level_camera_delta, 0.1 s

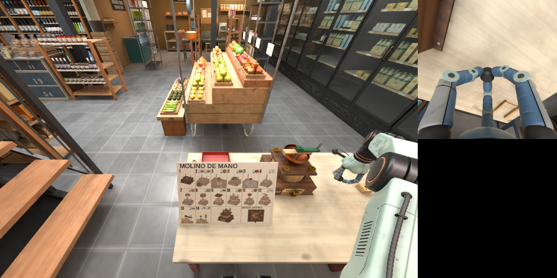R 676 623 405, 0 100 0, 100 0 0, 18, tips 0 -17 145, 14 9 145, -15 10 145. Base. Head 0 41. Camera 717, 0 66 75, 100 0 0

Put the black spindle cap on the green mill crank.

R479456505500500500504t500529481i466480471m534477469 B500500500
